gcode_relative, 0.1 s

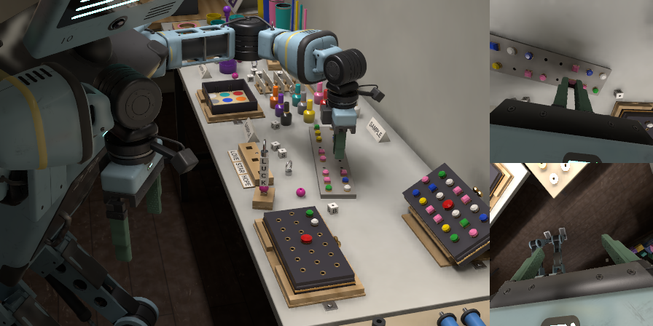R 332 -314 260, 0 0 -100, 0 -100 0, 110. L 556 326 73, 0 0 -100, 28 -96 0, 13. Base. Camera 670 -1060 827, -21 84 -50, 97 24 0

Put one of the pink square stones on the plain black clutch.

T2 G91 G1 X0.4 Y-21.9 Z3.9 A0.0 B0.2 C0.9 S0.0
